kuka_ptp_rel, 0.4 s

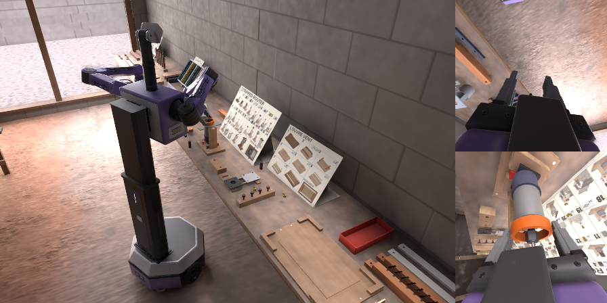R joints 115 -15 51 84 77 104 124, 449 -8 195, 17 -58 -79, 96 28 0, 79. L joints 59 114 116 121 -52 -97 -116, 330 501 252, 0 1 -100, -43 90 0, 52. Torso joints 814. Base. Camera -938 -1329 1131, 66 54 -52, 63 -77 -1

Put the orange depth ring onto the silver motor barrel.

R: PTP_REL {A1 -0.92, A2 -0.30, A3 -0.39, A4 -0.42, A5 -0.28, A6 -0.45, A7 0.49}
R: GRIP(68.7)
L: PTP_REL {A1 0.00, A2 0.01, A3 0.03, A4 0.04, A5 0.01, A6 -0.02, A7 0.05}
